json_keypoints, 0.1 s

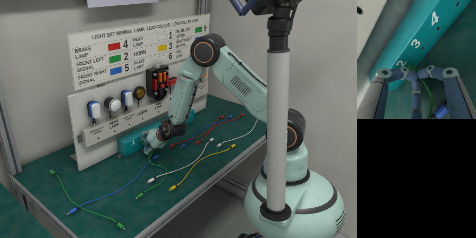R 560 65 35, 74 -12 -66, -67 -10 -73, 2, tips 0 -6 129, 9 5 132, -9 5 132. Base. Camera -291 937 774, 54 -71 -44, -79 -62 2
{"arm": {"points": [471.4, 79.2, 115.1, 567.5, 65.9, 43.6, 552.6, 63.6, 27.4], "thumb": [0.0, -5.9, 128.6], "index": [9.4, 4.9, 132.1], "middle": [-9.5, 5.1, 132.3]}, "base": [0.0, 0.0, 0.000]}

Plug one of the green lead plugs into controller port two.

{"arm": {"points": [480.7, 78.7, 115.8, 576.4, 65.2, 43.9, 563.0, 63.2, 29.3], "thumb": [0.0, -4.1, 128.2], "index": [0.5, 0.5, 125.5], "middle": [-0.5, 0.1, 125.8]}, "base": [0.2, 0.0, 0.000]}
